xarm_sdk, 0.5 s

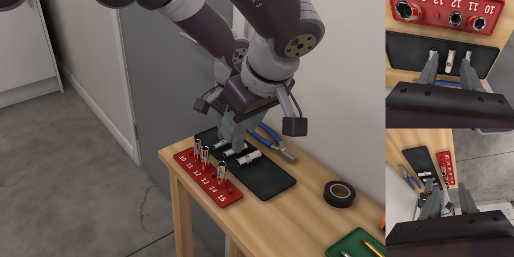R 511 -6 229, -3 39 -92, -99 -14 -3, 36. L 597 158 59, 2 -1 -100, -10 100 -1, 45. Camera 232 -436 607, 33 73 -60, 90 -43 -3
right.set_servo_cartesian([511.0, -5.6, 228.7, -178.4, 23.1, -81.5])
right.set_gripper_position(325)
left.set_servo_cartesian([597.2, 157.7, 58.9, -179.6, 1.0, -174.5])
left.set_gripper_position(407)

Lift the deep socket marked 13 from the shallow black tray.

right.set_servo_cartesian([511.1, -5.6, 228.7, -178.4, 23.1, -81.5])
left.set_servo_cartesian([601.2, 162.0, 22.2, -179.6, 0.9, -174.5])
left.set_gripper_position(278)
